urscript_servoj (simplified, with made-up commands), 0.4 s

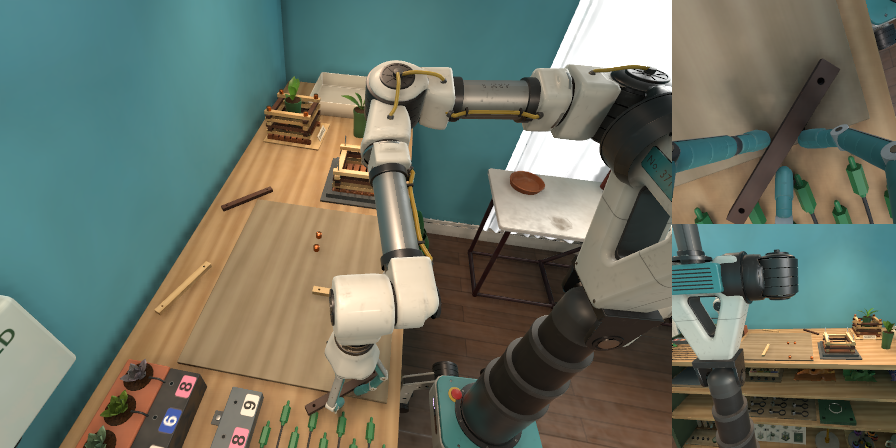R joints 91 4 -109 104 84 -71 -24, 447 152 25, 1 1 -100, -58 82 0, 28, tips 0 -20 199, 18 10 199, -18 10 200. Torso joints 415. Base. Camera 461 407 721, 5 -70 -71, -99 -10 3
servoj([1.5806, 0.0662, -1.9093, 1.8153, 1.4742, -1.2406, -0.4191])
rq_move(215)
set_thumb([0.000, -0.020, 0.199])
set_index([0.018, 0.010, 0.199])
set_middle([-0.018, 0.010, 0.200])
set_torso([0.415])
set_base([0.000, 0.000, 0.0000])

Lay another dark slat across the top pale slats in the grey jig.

servoj([1.5935, 0.0715, -1.8959, 1.8244, 1.4882, -1.2515, -0.4201])
rq_move(250)
set_thumb([0.000, -0.013, 0.198])
set_index([0.010, 0.005, 0.197])
set_middle([-0.009, 0.005, 0.197])
set_base([0.000, 0.000, 0.0001])
